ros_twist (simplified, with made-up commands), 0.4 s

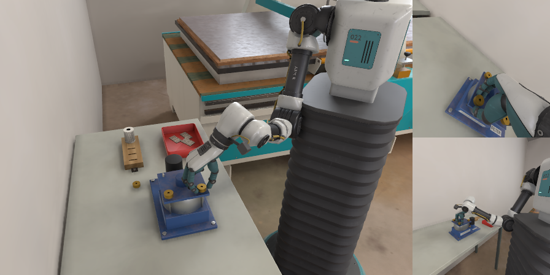R 508 -283 139, -1 0 -100, 75 -66 -1, 26, tips 16 26 124, 23 67 125, 6 67 125, -10 42 57, -22 41 51. Base. Camera 1114 104 754, -72 -44 -53, -52 86 -1

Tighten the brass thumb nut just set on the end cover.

twist: {linear: {x: 0.001, y: -0.001, z: 0.001}, angular: {x: 0.00, y: 0.00, z: 1.94}}
gripper: {position: 0.028}
thumb: {thumb_x: 0.000, thumb_y: 0.000, thumb_z: 0.000}
index: {index_x: 0.000, index_y: 0.000, index_z: 0.000}
middle: {middle_x: 0.000, middle_y: 0.004, middle_z: 0.000}
ring: {ring_x: 0.000, ring_y: -0.003, ring_z: 0.010}
little: {little_x: 0.002, little_y: -0.002, little_z: 0.012}
cmd_vel: {linear: {x: 0.000, y: 0.000}, angular: {z: 0.000}}
